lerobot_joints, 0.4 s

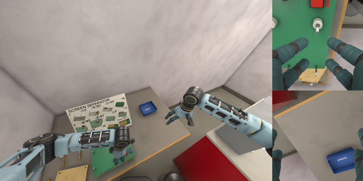R joints 47 61 -56 116 71 -94 -42, 418 -258 267, 0 0 -100, 0 100 0, 112, tips 19 -66 131, 19 66 131, -19 66 131, -19 -66 131. L joints 41 33 -85 118 48 -104 109, 266 114 147, -11 24 -96, -91 -42 0, 26, tips 19 21 131, 19 -21 131, -19 -21 131, -19 20 131. Torso joints 930. Base. Head 0 43. Camera 136 -1 785, 73 0 -68, 0 -100 0
{"right_j1.pos": 47.2, "right_j2.pos": 61.4, "right_j3.pos": -55.8, "right_j4.pos": 116.1, "right_j5.pos": 70.7, "right_j6.pos": -94.0, "right_j7.pos": -42.1, "right_grip.pos": 100, "right_thumb_x.pos": 18.6, "right_thumb_y.pos": -65.9, "right_thumb_z.pos": 131.1, "right_index_x.pos": 18.6, "right_index_y.pos": 65.8, "right_index_z.pos": 131.2, "right_middle_x.pos": -18.6, "right_middle_y.pos": 65.8, "right_middle_z.pos": 131.2, "right_ring_x.pos": -18.6, "right_ring_y.pos": -65.8, "right_ring_z.pos": 131.2, "left_j1.pos": 40.8, "left_j2.pos": 32.8, "left_j3.pos": -84.6, "left_j4.pos": 117.6, "left_j5.pos": 48.4, "left_j6.pos": -104.0, "left_j7.pos": 108.6, "left_grip.pos": 23, "left_thumb_x.pos": 19.1, "left_thumb_y.pos": 21.1, "left_thumb_z.pos": 131.1, "left_index_x.pos": 18.6, "left_index_y.pos": -21.1, "left_index_z.pos": 131.1, "left_middle_x.pos": -18.6, "left_middle_y.pos": -20.6, "left_middle_z.pos": 131.2, "left_ring_x.pos": -18.6, "left_ring_y.pos": 20.4, "left_ring_z.pos": 131.2, "t1.pos": 929.5, "forward.pos": 0.0, "left.pos": 0.0, "turn_left.pos": 0.0, "pan.pos": 0.0, "tilt.pos": 43.0}

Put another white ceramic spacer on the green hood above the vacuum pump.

{"right_j1.pos": 47.2, "right_j2.pos": 61.4, "right_j3.pos": -55.8, "right_j4.pos": 116.1, "right_j5.pos": 70.7, "right_j6.pos": -94.0, "right_j7.pos": -42.1, "right_grip.pos": 100, "right_thumb_x.pos": 18.6, "right_thumb_y.pos": -65.8, "right_thumb_z.pos": 131.2, "right_index_x.pos": 18.6, "right_index_y.pos": 65.7, "right_index_z.pos": 131.2, "right_middle_x.pos": -18.6, "right_middle_y.pos": 65.7, "right_middle_z.pos": 131.2, "right_ring_x.pos": -18.6, "right_ring_y.pos": -65.7, "right_ring_z.pos": 131.2, "left_j1.pos": 38.3, "left_j2.pos": 32.2, "left_j3.pos": -76.5, "left_j4.pos": 116.2, "left_j5.pos": 47.6, "left_j6.pos": -101.4, "left_j7.pos": 99.8, "left_grip.pos": 23, "left_thumb_x.pos": 19.1, "left_thumb_y.pos": 21.2, "left_thumb_z.pos": 131.1, "left_index_x.pos": 18.6, "left_index_y.pos": -21.2, "left_index_z.pos": 131.3, "left_middle_x.pos": -18.6, "left_middle_y.pos": -21.0, "left_middle_z.pos": 131.3, "left_ring_x.pos": -18.6, "left_ring_y.pos": 20.8, "left_ring_z.pos": 131.3, "t1.pos": 929.3, "forward.pos": 0.0, "left.pos": 0.0, "turn_left.pos": 0.0, "pan.pos": 0.0, "tilt.pos": 43.0}
